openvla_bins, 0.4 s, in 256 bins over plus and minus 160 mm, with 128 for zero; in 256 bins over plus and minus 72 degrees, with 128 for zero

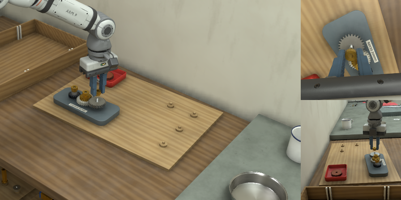R -166 -31 1583, -9 83 55, -79 27 -55, 21. Base. Camera 948, 9 -84 -54

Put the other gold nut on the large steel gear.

128 133 131 132 93 106 24 128 128 128
